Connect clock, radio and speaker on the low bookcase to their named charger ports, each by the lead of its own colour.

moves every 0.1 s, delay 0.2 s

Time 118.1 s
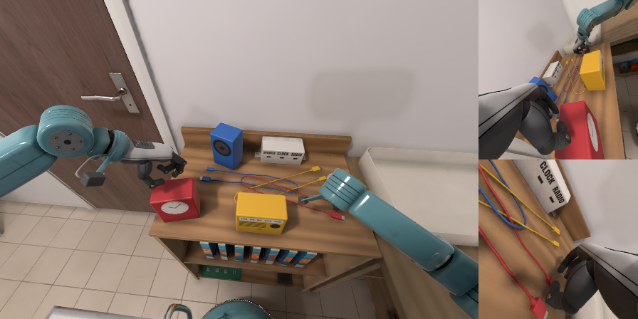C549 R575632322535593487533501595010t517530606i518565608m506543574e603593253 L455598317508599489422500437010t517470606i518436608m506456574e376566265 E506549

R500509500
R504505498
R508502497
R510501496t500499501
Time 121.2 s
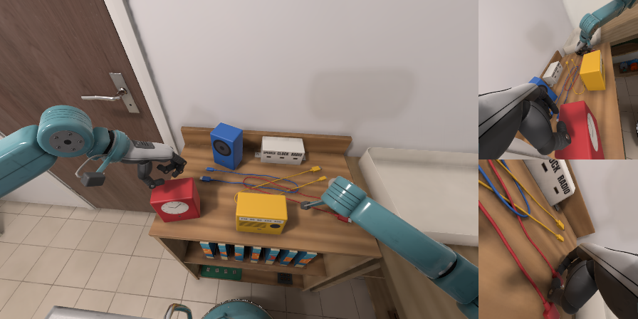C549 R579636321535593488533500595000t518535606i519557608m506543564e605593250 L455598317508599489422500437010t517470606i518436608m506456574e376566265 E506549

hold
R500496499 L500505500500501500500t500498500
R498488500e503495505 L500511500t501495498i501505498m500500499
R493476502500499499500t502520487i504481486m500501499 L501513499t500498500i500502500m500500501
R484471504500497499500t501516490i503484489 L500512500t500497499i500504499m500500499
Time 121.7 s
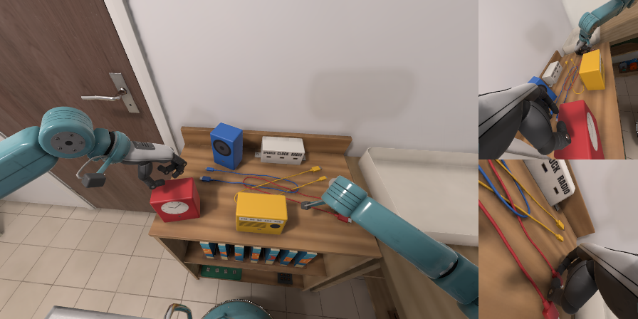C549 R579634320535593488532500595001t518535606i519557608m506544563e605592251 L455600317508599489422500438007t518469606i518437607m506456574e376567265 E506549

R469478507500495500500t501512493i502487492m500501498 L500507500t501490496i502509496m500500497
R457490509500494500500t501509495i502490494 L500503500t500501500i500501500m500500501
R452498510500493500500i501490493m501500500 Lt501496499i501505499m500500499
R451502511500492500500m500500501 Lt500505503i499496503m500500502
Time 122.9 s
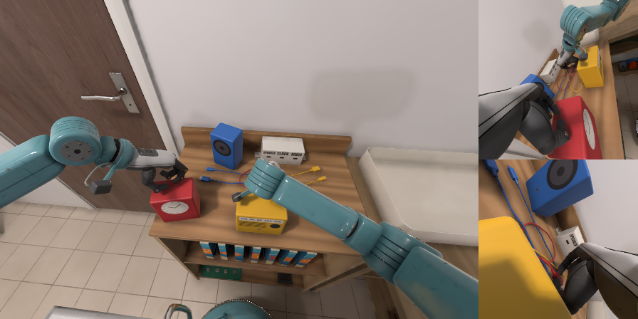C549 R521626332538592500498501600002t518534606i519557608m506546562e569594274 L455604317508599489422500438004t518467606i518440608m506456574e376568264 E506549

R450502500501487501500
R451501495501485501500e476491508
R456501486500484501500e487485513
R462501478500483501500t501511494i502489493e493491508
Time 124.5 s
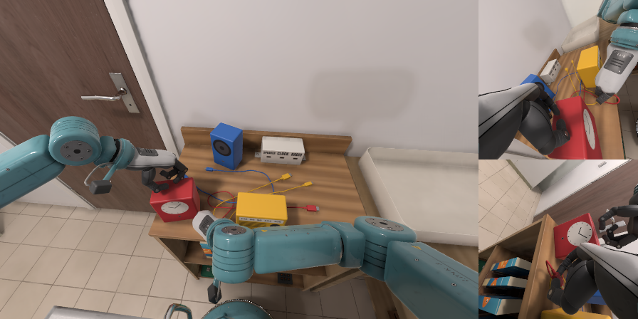C549 R482627295519593532414500550002t518534606i518557608m506546562e566592276 L455604317508599489422500438004t518467606i518440608m506456574e376568264 E506549

R481499489500482500500
R480498490499481500500
R479498492499481500500
R478498493500482501500
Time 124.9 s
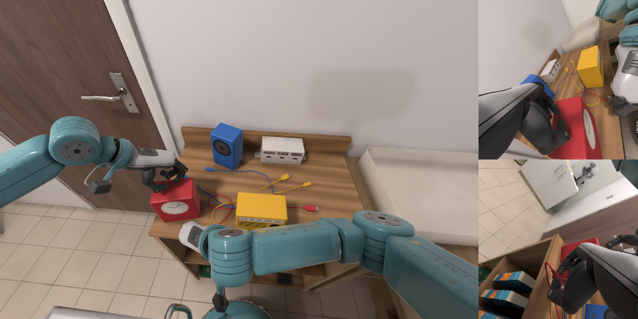C549 R475626291510593536404500528002t518534606i518557608m506546562e565589278 L455604317508599489422500438004t518467606i518440608m506456574e376568264 E506549

R477497496500482501500
R477498498500482500500e488485512
R477502505500483500500e487484512
R479506510499485500500e488486510
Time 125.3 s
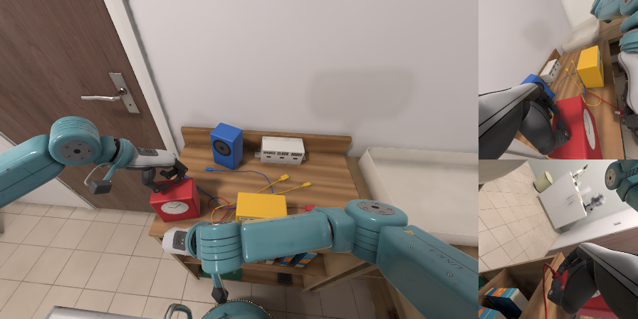C549 R465626289500593537400499501002t517534606i518557608m506546562e560585283 L455604317508599489422500438004t518467606i518440608m506456574e376568264 E506549

R486509513499491501500t502511494i503489492e492492506
R494509512t502513493i503487491
R499506507t502515492i501485489
R500502502t501511494i498489492
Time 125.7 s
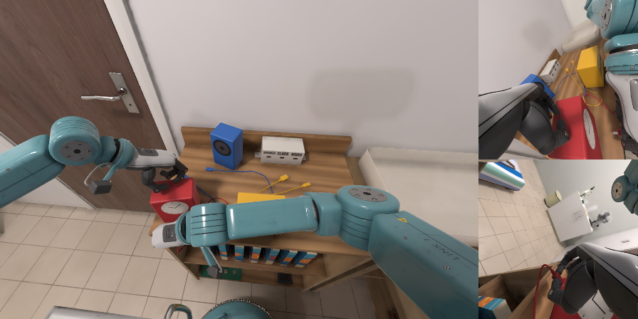C549 R458629294494593536401499487002t518535606i523556608m506546562e557581285 L455603317508599489422500438004t518467606i518440608m506456574e376568264 E506549

R500500500t502509496i500490494
hold
hold
hold
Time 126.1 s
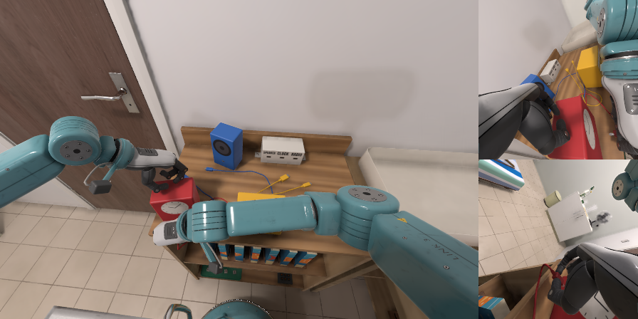C549 R458629295494593536401499487002t517534606i518557608m506546562e557581285 L455603317508599489422500438004t518467606i518440608m506456574e376568264 E506549

hold
hold
hold
hold
hold
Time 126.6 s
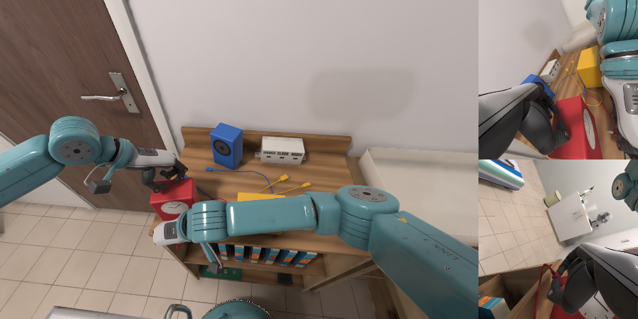C549 R458629295494593536401499487002t518534607i518557608m506546562e557581285 L455603317508599489422500438004t518467606i518440608m506456574e376568264 E506549

hold
R499500504498499499500 L500506500
R498500508495497498500e497497501 L500511500
R498500510494497498500e496499500 L500511500
R498500509495498499500t501511494i502489493e496499500 L500507499
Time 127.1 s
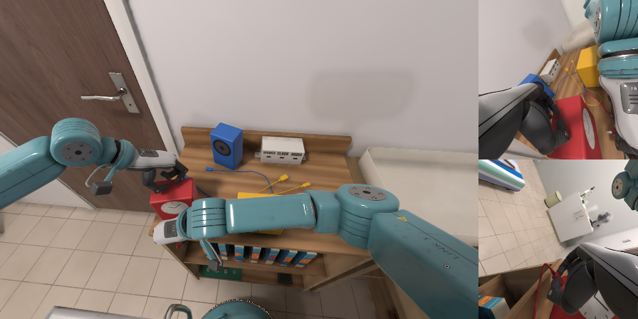C549 R458629296495594533401500485002t518534607i518557608m506546562e556580286 L455606317508599489422500438004t518467606i518440608m506456574e376568263 E506549

R499500506497499500500t501510495i502490494e498499501 L499507499t499500500
Re499500501 L499508499499500500500t499500501
Li499499501
hold
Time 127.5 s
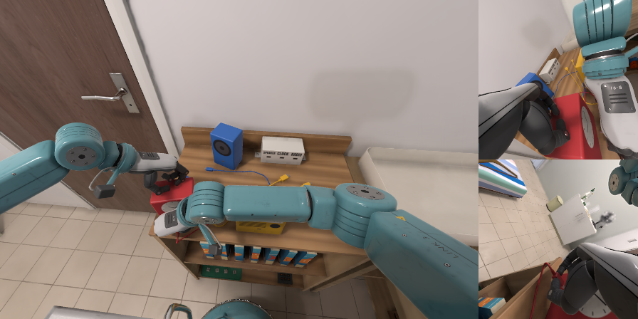C549 R457629299495596528401500483002t518534606i518557608m506546562e555580286 L455607317509599490422501438004t518467605i518439607m506456574e376568263 E506549

hold
Lt499501502
Li499499502
hold
Lt499501503
hold
Li499499502
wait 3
Lt499502503
R499501503 Li499499502
R499501506499500500500
R499500508
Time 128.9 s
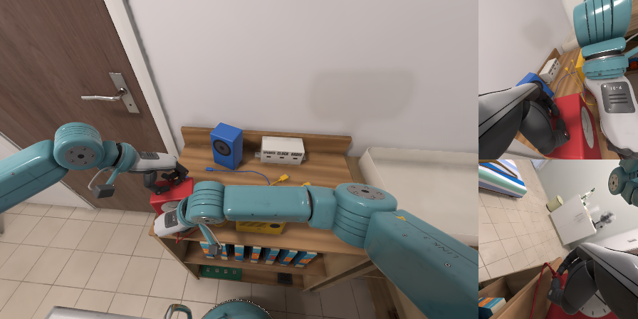C549 R457629299495596528401500483002t518534606i518557608m506546562e555580286 L455606317509599490422501438003t518467606i518439608m506456574e376568263 E506549

R499500507
R499500506 Li499498502
R499500506 Lt498502503
R499500506
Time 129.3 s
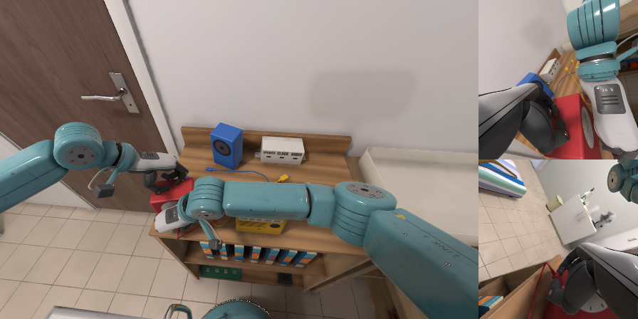C549 R457630301495596527401500483002t518534606i519557608m506546562e554579287 L455606317509599490422501438003t518467606i518440608m506456574e376568263 E506549

R499500506
Rt501512494i503488492
R500501504t501515492i503486490 Lt498503503
R500501503t501517491i504484489
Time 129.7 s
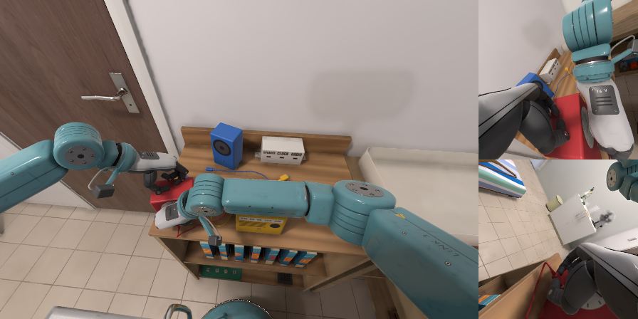C549 R457629303495596527401500483002t518534606i518557608m506546562e553578287 L455606317509599490422501438003t518466606i518439608m506456574e376568263 E506549

Rt501519489i504482487
Rt502521487i505481485
Rt502522486i505480485 Lt498504503
Rt501520488i504481486
Rt502521487
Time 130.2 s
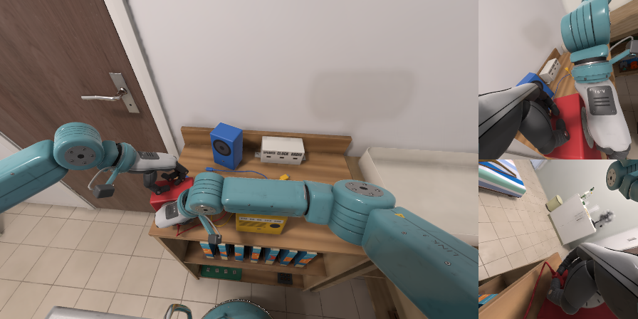C549 R457629303495596528401499483002t518534606i519557608m506546562e553578287 L455606317509599490422501438003t518466606i518439608m506456574e376568263 E506549

Rt502522486i505480485
Rt502519489i504482487
Rt501515492i503485490m500500499
Rt500511494i502489493
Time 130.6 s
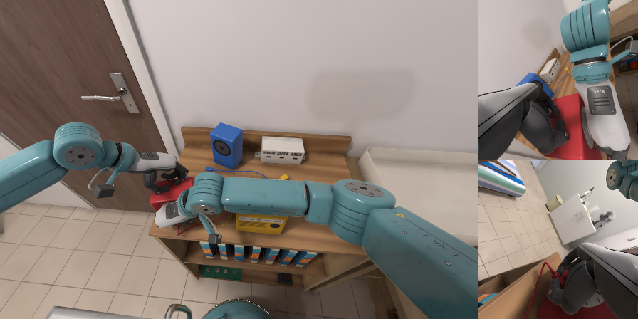C549 R457629303495596528401500483002t518534607i519557608m506546562e553578287 L455606317509599490422501438003t518466606i518439608m506456574e376568263 E506549

Rt500510495i502490494 Li499497502
Rm500500501
hold
hold
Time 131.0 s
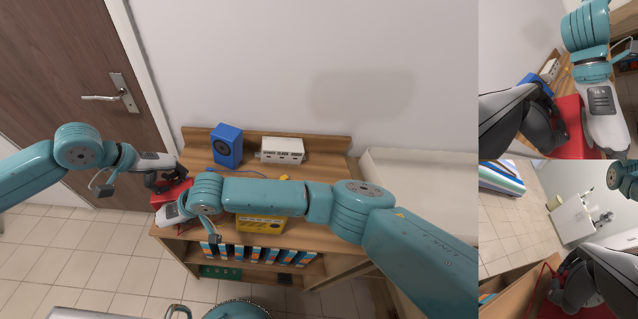C549 R457629303495596528401500483002t518534607i518557608m506546562e553578287 L455606317509599490422501438003t518466606i518439608m506456574e376568263 E506549

hold
Lt498504503
R500501502
Lt498505502
Rt500511494i502489493
Rt501513492i503487491
Rt501516491i503485490 Lt499503502i499498502
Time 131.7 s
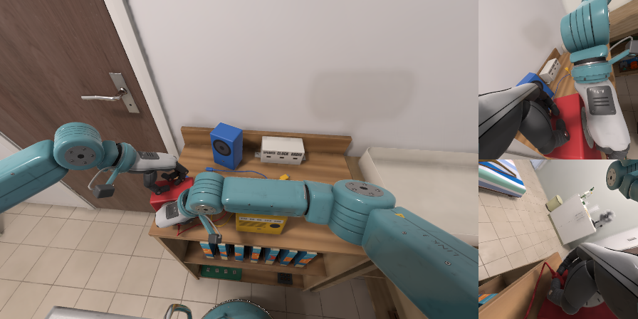C549 R457629303495596527401500483002t518534606i518557608m506546562e553578287 L455606317509599490422501438004t518467606i518440607m506456574e376568263 E506549

R500501502t502519489i504482487 Lt500501501i500501500
R500501504t502521487i505481485 L500508498t500498499i500504498m500500498
R500501505t502522486i504480484 Lt500495498i501506497m500500497
R500501506 L500508497i501505498m500500497
R501501505i505480485 Lt501497500i500502500m500500497
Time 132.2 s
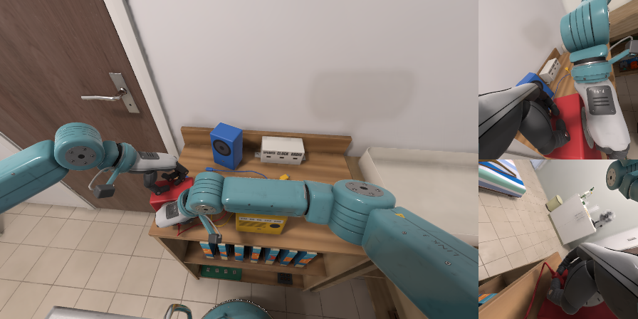C549 R457629304495596527401500483002t518534606i519557608m506546562e553578287 L455607317509599490422500438001t517466604i519442606m506456572e376568263 E506549

L501506498t501499502i500499502m500500497
Lt501500502i499498502m500500497
Lt501501502m500500497
Li499497502
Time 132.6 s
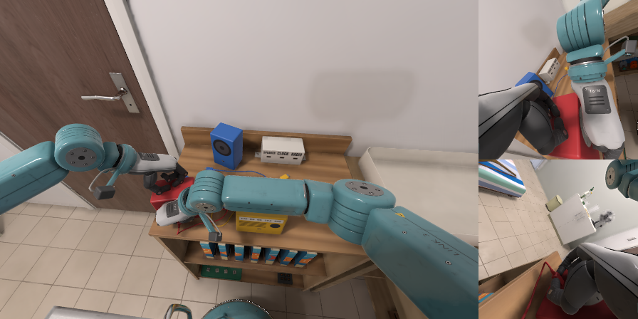C549 R457629304495596527401499483002t518534606i519557608m506546562e553578287 L455607317509599490422501438000t517463603i519444605m507456568e376568263 E506549

Lt501502502m500499500
Lm500500502
Li499497502m500500503
Lt501503503m500500503
Lm500500503
Li499496503
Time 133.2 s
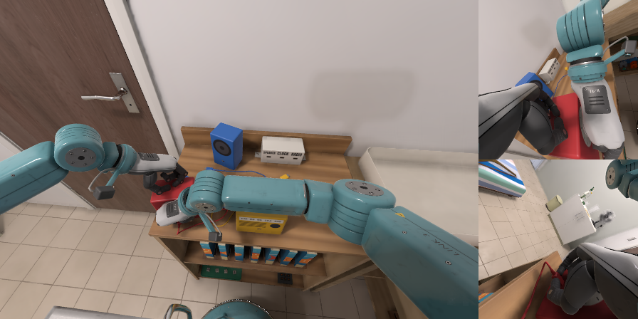C549 R457629304495596527401500483002t518534606i519557608m506546562e553578287 L455607317509599490422501438000t517463603i519443605m507456569e376568263 E506549

hold
R500501504 Lm500500501
R500501505 L501507497
R500501506
R501501506 L501508496
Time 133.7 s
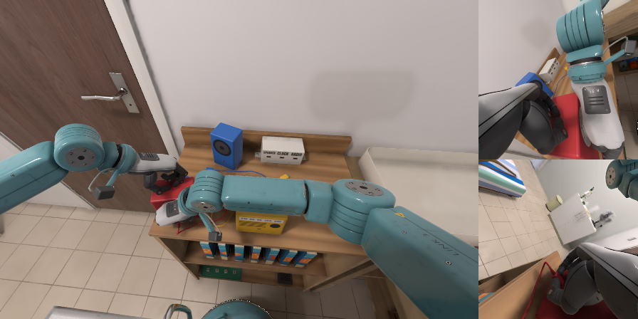C549 R457629305495596527401500483002t519534606i519557608m506546562e553578287 L455607317509599490422501438000t517463604i519443605m507456572e376568263 E506549

R502502506
Lm500500501
L501508496
R501502506
hold
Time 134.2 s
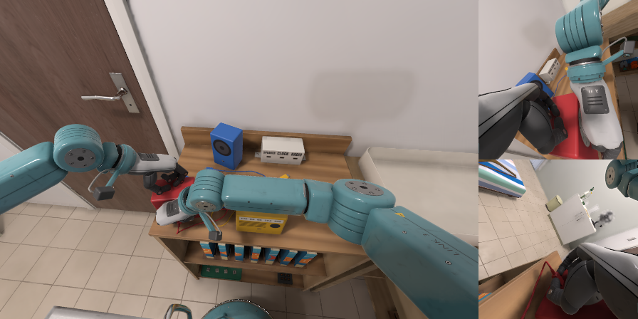C549 R457629305495596527401499483002t519534606i519557608m506546562e553578287 L455607316509599490422501438000t517463604i519442606m507456573e376568263 E506549

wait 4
R501502504t500513493i503488492 L500504498
R500501502t500501499i500498499 L500500500
R500501502500500499500t500499500i500501500 L500495500
R500501501t500498500i500502500 L501491500
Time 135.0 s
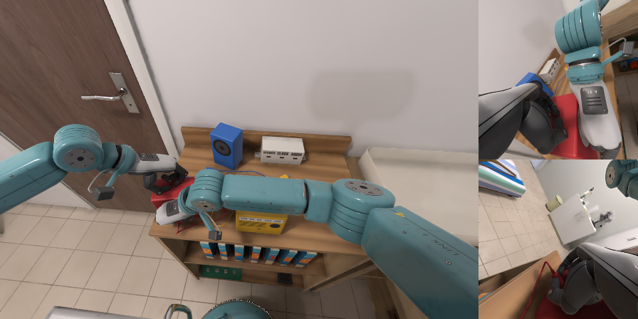C549 R457629305495596528401499483002t519534606i518557608m506546562e553578287 L455606316509599489422500438000t517464605i518441607m507456573e376568263 E506549

R500501499t500497500i500502500 L500486501t500501500m499500502
R500500498t500497500i500503500 L500486500t500501500
Rt499496500i499506500m500499504 L500491500m500500501
Rt499498500i499505500m500498507
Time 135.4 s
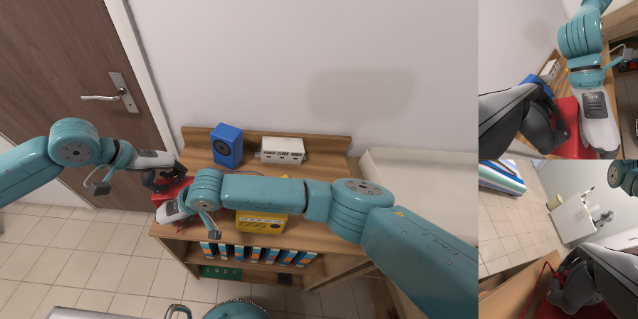C549 R457629305496596528401500483006t519532606i518559608m506546562e553578287 L455602316509599489422500438003t518466606i518440608m506457574e376567264 E506549

Rm500498507
Rm500499507
Rm500500505
hold
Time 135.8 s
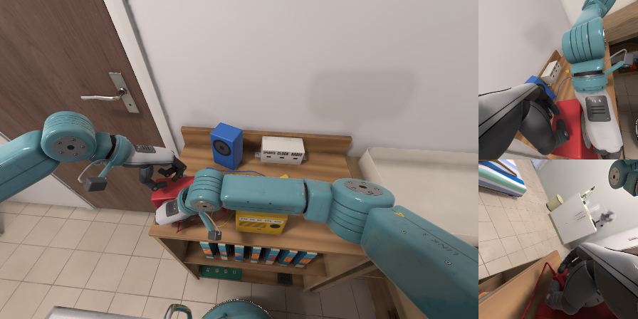C549 R457629305496596527401500483010t518529606i518564608m506543569e553578287 L455601316509599489422500438004t518467606i518439608m506457574e376566264 E506549

Rm500500502
R500500499
hold
hold
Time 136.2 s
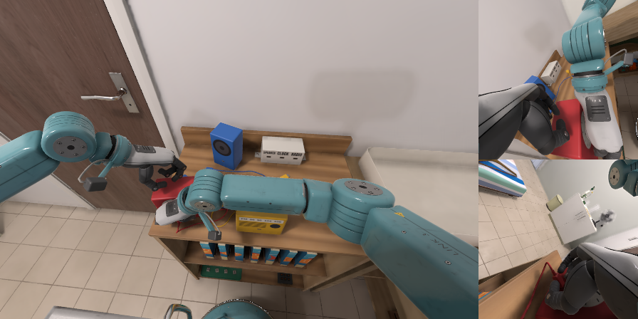C549 R457629305495596527401500483010t518529606i518564608m506543574e553578287 L455601316509599489422500438004t518467606i518439608m506457574e376566264 E506549

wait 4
R500494497
R501486493
R505477487500501500500
R512471483499503500500
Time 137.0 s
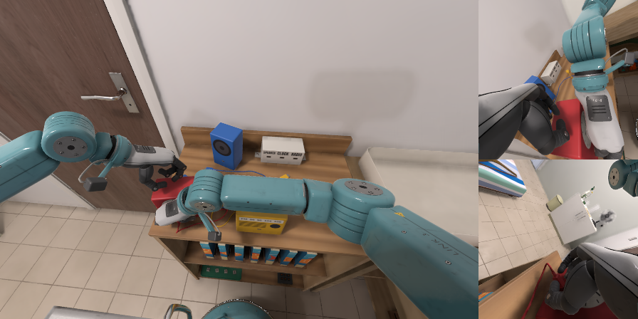C549 R457627303495596527401500483010t518529606i518564608m506543574e553577287 L455601316509599489422500438004t518467606i518439608m506457574e376566264 E506549

R525468488499506500500
R537469497498510500500
R545474508498513500500
R548480516497514499500
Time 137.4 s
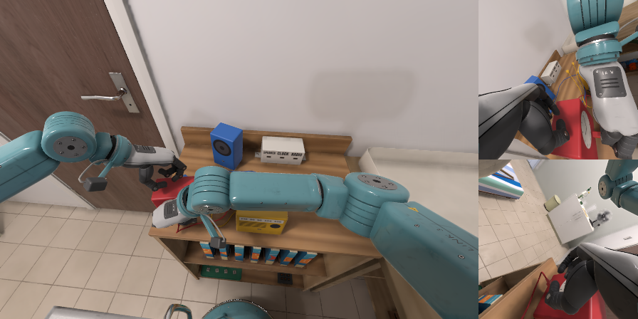C549 R465615298497596527401500490010t518529606i518564608m506543574e563574289 L455601316509599489422500438004t518467606i518439608m506457574e376566264 E506549

R549486522497515499500
R549489525497516500500
R549493527497517500500
R548496528497518500500e536491489
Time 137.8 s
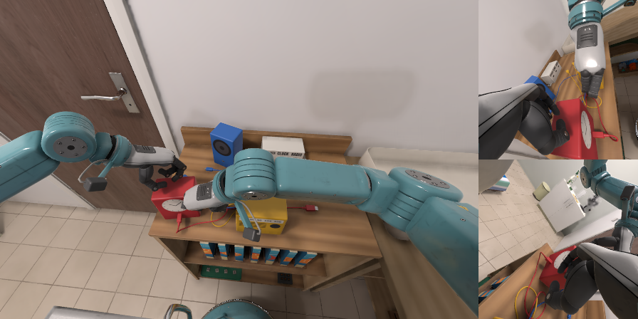C549 R485607305502597523401500511010t518529606i518564608m506543574e581571287 L455601316509599489422500438004t518467606i518439608m506457574e376566264 E506549

R546500527497518500500
R545502526497518501500
R543506523497518501500
R542508521497518501500
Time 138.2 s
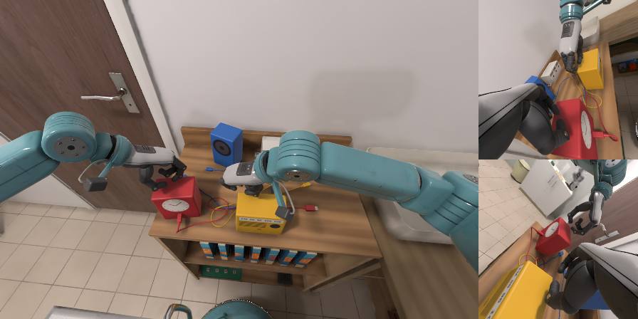C549 R506606317507598517407500537010t518529606i518564608m506543574e596569281 L455601316509599489422500438004t518467606i518439608m506457574e376567264 E506549

R541510518498519501500
R540509516498519501500
R538510513498518501500
R537509512498518502500
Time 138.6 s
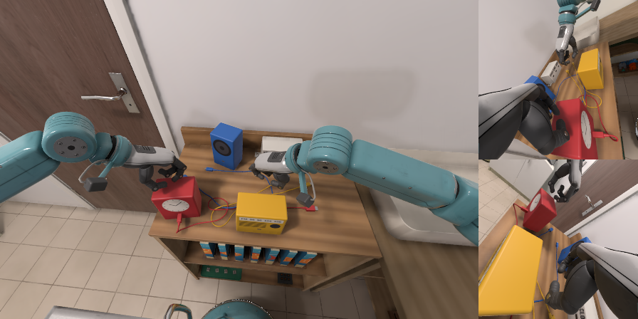C549 R524609325509599511421500561010t518529606i518564608m506543574e606569274 L455601316509599489422500438004t518467606i518439608m506457574e376567264 E506549

R537509511498518502500
R537508511498518502500
R536508510498518502500
R536508509499519502500e513497486
